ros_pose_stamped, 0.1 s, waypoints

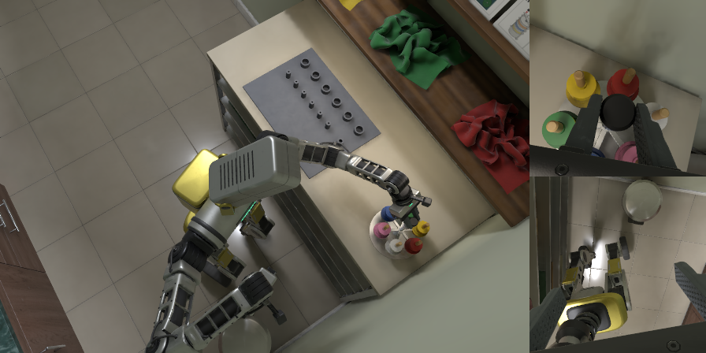R 281 -190 473, 0 0 -100, 0 -100 0, 110. L 579 340 206, 64 -10 -76, -17 -99 -1, 32. Base. Camera 328 -242 1666, -18 27 -95, 82 57 1
right_pose: {position: {x: 0.2806, y: -0.1895, z: 0.4735}, orientation: {x: -1.000, y: 0.000, z: 0.000, w: 0.000}}
right_gripper: {position: 0.1100}
left_pose: {position: {x: 0.5788, y: 0.3396, z: 0.2063}, orientation: {x: 0.936, y: -0.082, z: 0.342, w: 0.025}}
left_gripper: {position: 0.0323}
base: {forward: 0.0000, left: 0.0000, turn_left: 0.000}

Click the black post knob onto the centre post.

right_pose: {position: {x: 0.2798, y: -0.1900, z: 0.4733}, orientation: {x: -1.000, y: 0.000, z: 0.000, w: 0.000}}
left_pose: {position: {x: 0.5786, y: 0.3397, z: 0.2008}, orientation: {x: 0.935, y: -0.079, z: 0.344, w: 0.024}}
left_gripper: {position: 0.0196}
